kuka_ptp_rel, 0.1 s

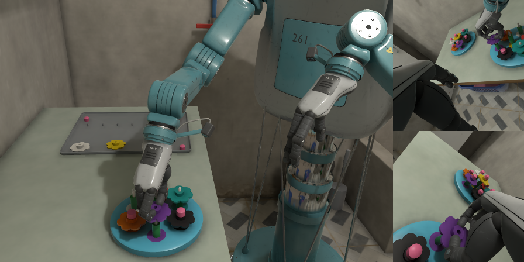R joints 49 3 -39 61 22 -60 10, 612 -48 858, -1 0 -100, 92 40 -1, 8, tips 17 30 107, 18 62 108, 6 45 63. L joints 37 29 -47 139 17 -113 58, 388 132 990, 0 0 -100, -100 0 0, 96, tips 15 12 123, 21 -106 124, 4 -106 125. Torso joints 353. Base. Camera 931 357 1290, -65 -61 -44, -69 72 2

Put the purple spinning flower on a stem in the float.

R: PTP_REL {A1 0.03, A2 -0.06, A3 -0.03, A4 -0.46, A5 0.05, A6 0.39, A7 -0.10}
R: GRIP(0.0)
L: PTP_REL {A1 0.04, A2 -0.06, A3 -0.05, A4 -0.04, A5 -0.03, A6 -0.04, A7 0.00}
